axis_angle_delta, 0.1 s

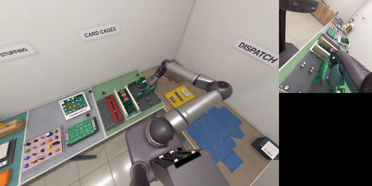R 419 -128 167, 0 2 -100, -15 99 2, 21, tips 17 21 107, 17 72 107, 6 44 65, -10 41 57, -21 41 52. Base. Camera 7 127 824, 52 -19 -84, -34 -94 0

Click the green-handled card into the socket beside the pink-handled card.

position: 0.1 8.1 0.6; rotation: 0.62 0.77 -0.14 0.5; gripper: 0.7; thumb: 0.1 0.7 -0.2; index: 0.1 -0.7 -0.2; middle: 0.0 0.1 -0.2; ring: -0.1 0.1 -0.1; little: 0.0 0.1 -0.2
